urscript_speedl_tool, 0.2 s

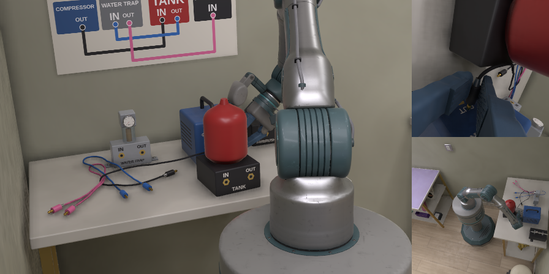R 36 538 1467, -70 68 -23, -65 -73 -21, 12. Base. Camera 606, -2 33 94, 100 5 0

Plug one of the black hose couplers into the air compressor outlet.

speedl(in_tool([0.000, 0.000, 0.000, 0.00, 0.00, 0.00]), a=5)
rq_move(255)
set_base([0.000, 0.000, 0.00])
